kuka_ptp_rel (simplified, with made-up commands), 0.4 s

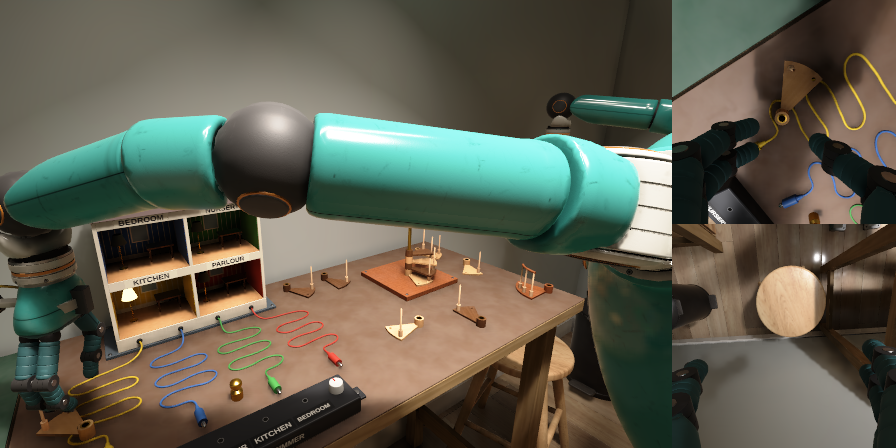R joints 93 95 -56 90 101 -98 -70, 498 -453 958, 0 0 -100, 0 100 0, 126, tips 0 -75 146, 12 74 147, -12 74 147. L joints 109 93 -119 41 -50 77 -69, 446 716 861, 0 0 -100, 85 -53 0, 42, tips 0 30 146, 12 -29 147, -12 -29 147. Torso joints 390. Base. Camera -67 642 1183, 81 -51 -29, -54 -84 -2

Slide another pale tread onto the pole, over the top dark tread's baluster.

L: PTP_REL {A1 -5.99, A2 -1.30, A3 0.90, A4 0.85, A5 3.34, A6 -4.63, A7 -0.46}
L: GRIP(28.0)
L: SET_thumb({thumb_x 0.0, thumb_y -7.8, thumb_z 0.0})
L: SET_index({index_x 0.0, index_y 7.6, index_z 0.0})
L: SET_middle({middle_x 0.0, middle_y 7.6, middle_z 0.0})
